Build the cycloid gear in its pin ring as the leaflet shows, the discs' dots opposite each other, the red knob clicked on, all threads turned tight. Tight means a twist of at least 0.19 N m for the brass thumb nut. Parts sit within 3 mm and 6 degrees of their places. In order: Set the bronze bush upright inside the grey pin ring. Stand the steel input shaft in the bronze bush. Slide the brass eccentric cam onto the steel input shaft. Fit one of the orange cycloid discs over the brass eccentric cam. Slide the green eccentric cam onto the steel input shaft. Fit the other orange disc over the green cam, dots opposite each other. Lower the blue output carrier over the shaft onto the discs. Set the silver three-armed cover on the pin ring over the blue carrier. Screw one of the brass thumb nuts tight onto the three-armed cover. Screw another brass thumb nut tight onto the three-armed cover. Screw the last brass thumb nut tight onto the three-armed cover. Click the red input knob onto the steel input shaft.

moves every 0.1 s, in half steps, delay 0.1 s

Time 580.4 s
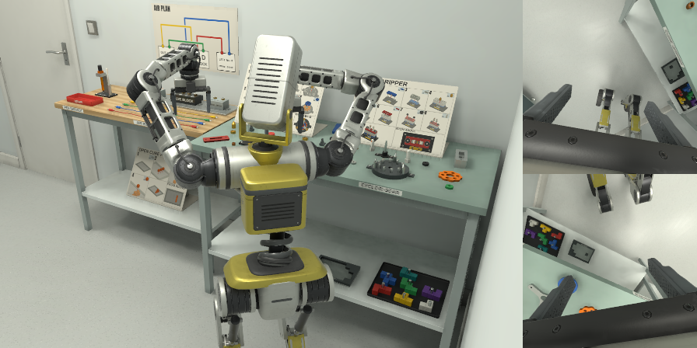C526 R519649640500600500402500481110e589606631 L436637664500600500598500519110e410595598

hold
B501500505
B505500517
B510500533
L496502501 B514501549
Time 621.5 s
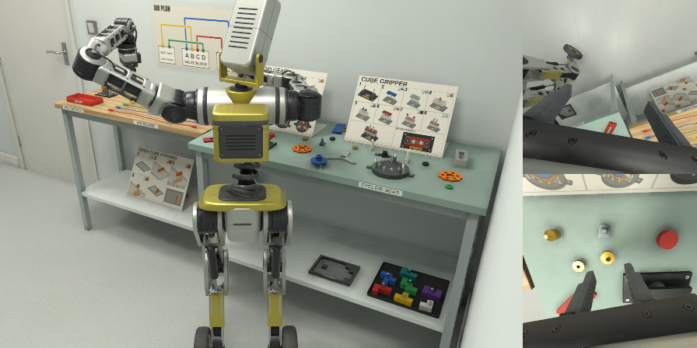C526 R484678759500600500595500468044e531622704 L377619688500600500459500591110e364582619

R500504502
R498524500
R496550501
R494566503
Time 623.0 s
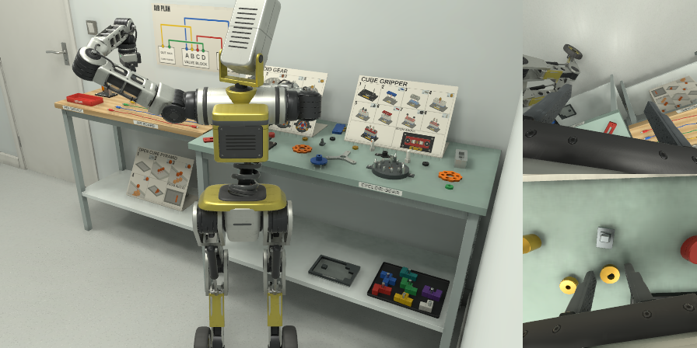C526 R483695759500600500595500468044e526631703 L376619688500600500459500591110e364582619

hold
R500500500500500500489
hold
R500500500500500500493
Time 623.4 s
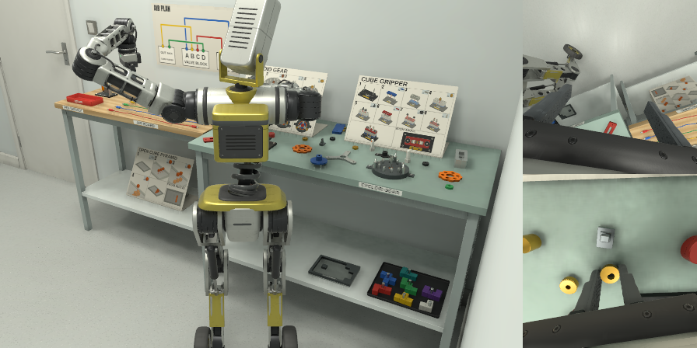C526 R483695759500600500595500468027e526631703 L376619688500600500459500591110e364582619

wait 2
R502466500
R507430495500502500500
R527404483500508500500
R549404465498516500500
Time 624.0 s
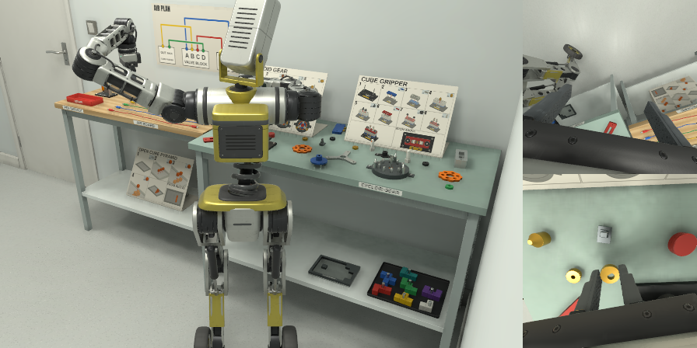C526 R484685759500600501594500467027e529627703 L376619688500600500459500591110e364582619

R572430449498524500500
R590462436498530500500
R603486429498538500500e638492474
R611496424498544500500e633496461
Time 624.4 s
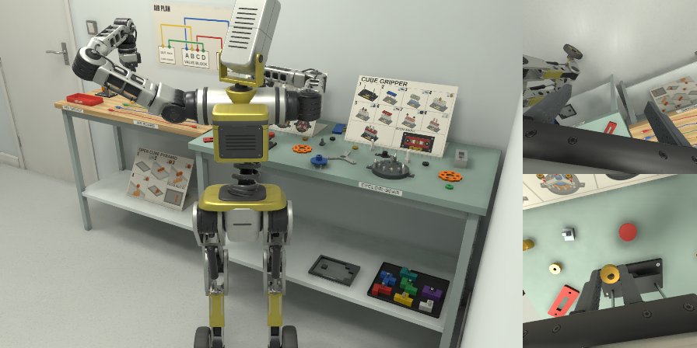C526 R500672747500600501587501450027e553620703 L376619688500600500459500591110e364582619

R612502420498548500500e627498445
R614502419498550500500
R614502421496552499500
R614502421496554499500
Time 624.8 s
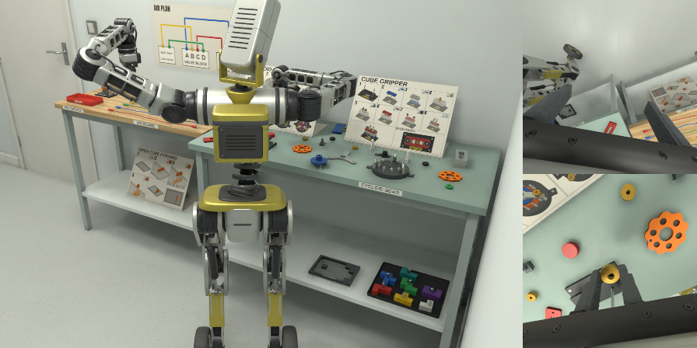C526 R523672730500600501564501423027e580620691 L376619688500600500459500591110e364582619

R612502420498556500500
R612502420498556500500
R614502419498558500500
R614502421498558500500
